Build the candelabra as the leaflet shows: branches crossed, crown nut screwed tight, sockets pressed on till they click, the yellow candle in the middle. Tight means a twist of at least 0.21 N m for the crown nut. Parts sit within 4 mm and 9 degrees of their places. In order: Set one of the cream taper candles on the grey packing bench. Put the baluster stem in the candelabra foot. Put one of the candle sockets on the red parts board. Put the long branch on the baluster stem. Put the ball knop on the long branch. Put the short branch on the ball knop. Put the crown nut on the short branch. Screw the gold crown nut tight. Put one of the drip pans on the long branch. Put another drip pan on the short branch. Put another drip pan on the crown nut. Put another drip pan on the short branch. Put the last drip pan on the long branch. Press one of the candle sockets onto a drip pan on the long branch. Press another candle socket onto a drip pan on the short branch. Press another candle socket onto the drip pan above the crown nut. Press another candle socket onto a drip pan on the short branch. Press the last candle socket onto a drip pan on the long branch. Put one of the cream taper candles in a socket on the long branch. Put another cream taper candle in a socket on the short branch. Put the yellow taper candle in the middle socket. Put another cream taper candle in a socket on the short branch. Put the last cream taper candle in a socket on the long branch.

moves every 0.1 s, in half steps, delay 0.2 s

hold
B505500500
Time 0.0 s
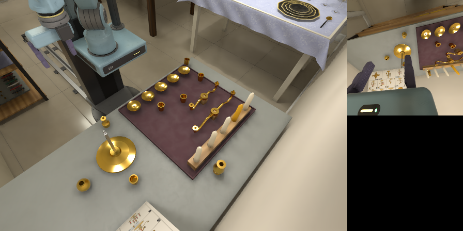C555 R428592371500600499570500571072e413522449

B515500500
B523500500
B519500500
hold
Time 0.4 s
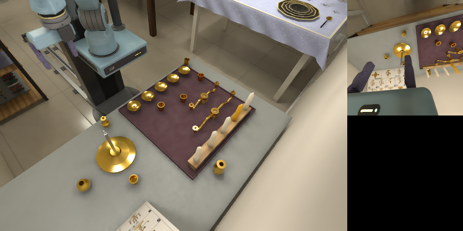C555 R432592367500600499570500571072e417522445

hold
hold
hold
hold
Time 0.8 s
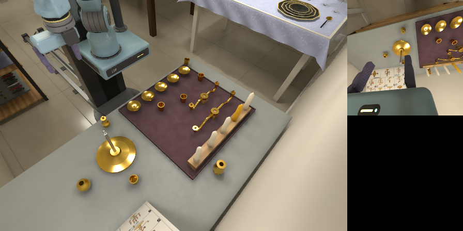C555 R433592366500600499570500571072e418522444

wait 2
R500502496
R497506490497498503500
R494512483494496504500
R494514476493494506500
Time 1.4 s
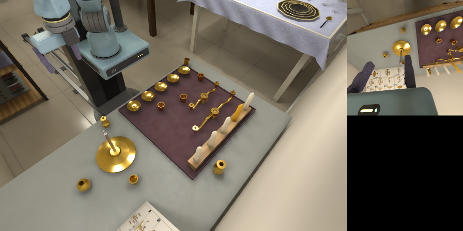C555 R433592365500600499570501571072e418522443

R492518469493492508500
R493522463490490509500e515508478
R491524456488488510500e520510475
R491528452486486514500e521512474
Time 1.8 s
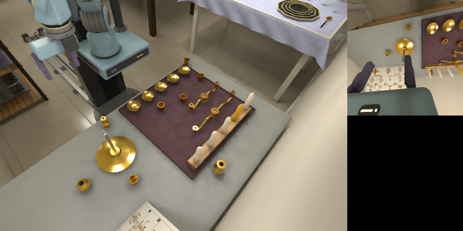C555 R431596359495600494566508574072e420524439

R490530447485484516500e521514472
R492530441483482517500e525516469
R494532436482480519500e527520468
R499532435482478519500e532522467
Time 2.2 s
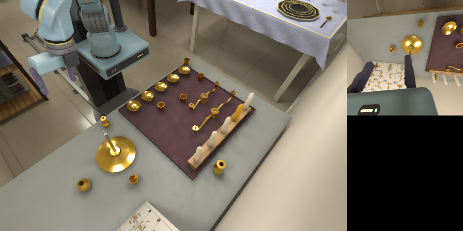C555 R429602348486597482556523580072e425527432

R504530433480474520500e538522467
R509528431478470524500e544524469
R514528428477468526500e548528469
R523526427477466526500e552532470
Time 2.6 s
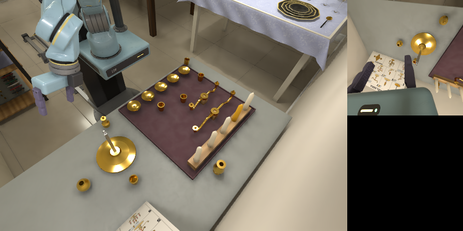C555 R429609334476591466536541584072e433532425

R532520431477462526500e554534476
R543518433479458528500e559536480
R552516436479456528500e564538484
R562514442479452528500e566538489
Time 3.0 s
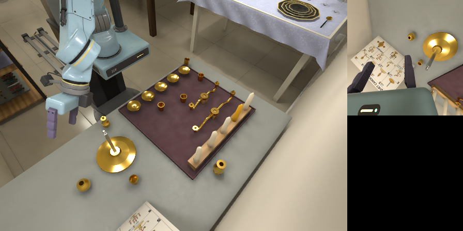C555 R435614318471578444502559581072e444540419

R573510448480450529500e569540494
R585508457480448529500
R592506466480446529500
R599504475483446528500
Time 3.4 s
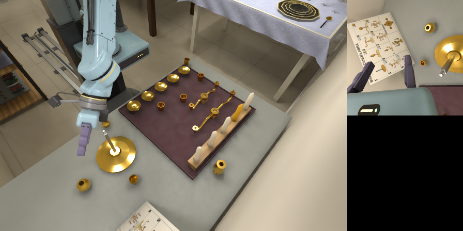C555 R449617306480563425462565565072e459548416

R606506486485446529500
R608508496487446529500
R612508508489446528500e561542521
R607510517492446527500e559542525
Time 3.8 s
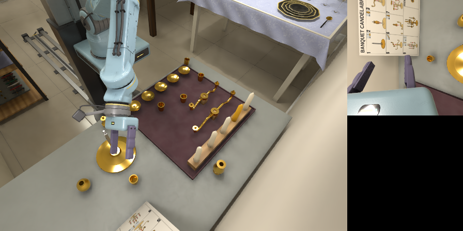C555 R471618301501551414426558534072e473558419

R609516528496446528500e558542526
R602518534496452526500e553540529
R596518541496454526500e548540531
R592522545498454527500e545538534
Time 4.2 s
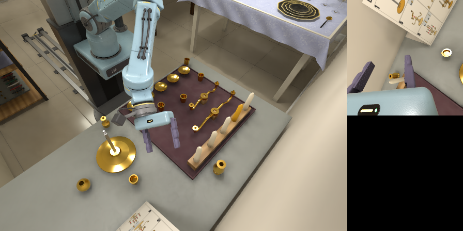C555 R495621306525550417409541497072e486567425

R582522548501458526500e540534530
R571522550502462524500e535532531
R562522551500464523500e531530531
R556520549500468522500e527526530
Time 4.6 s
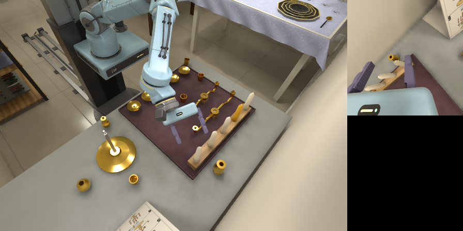C555 R515625316541556428409522466072e495575432

R549518546503472520500e524524526
R539516543502476518500e521522523
R531516537503478516500e518520520
R525514531501482513500e513516516
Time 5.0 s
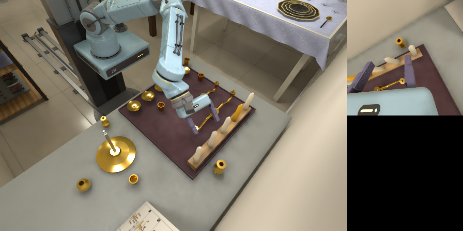C555 R527630327547564438417508445072e501580438

R519510522500488511500e510512512
R514506518502490507500e507508511
R507504511500494504500
R503502503
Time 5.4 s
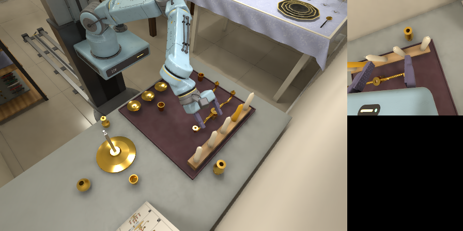C555 R532632333547569445424501435072e503583441

hold
R500500500
hold
R500500500500500500461
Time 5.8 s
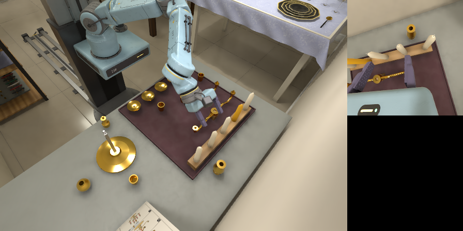C555 R532633334547569446425500434072e503583442

R504510495
R508526490
R514542486
R515548482
R519546479
